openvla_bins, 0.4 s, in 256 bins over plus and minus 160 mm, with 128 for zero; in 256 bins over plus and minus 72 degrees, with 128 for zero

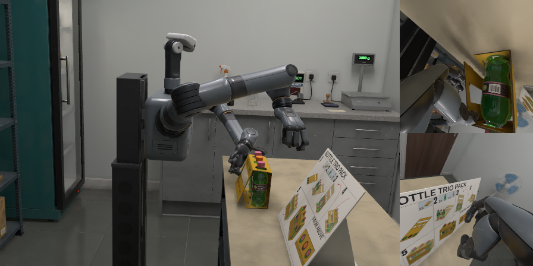R 298 53 1457, -4 97 24, 32 24 -92, 15, tips 17 25 108, 26 68 109, 6 44 75, -13 40 67. L 178 129 1852, 8 11 -99, 68 -73 -2, 56, tips 16 -11 123, 27 -83 125, 6 -83 125, -13 -40 66. Base. Camera 663, 4 -97 -24

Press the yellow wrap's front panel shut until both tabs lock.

128 128 128 128 128 128 39 128 128 128 128 128 128 128 128 128 128 128 128 136 131 129 127 134 106 140 129 128 128 128 128 128 128 128 128 128 128 128 128 128 128
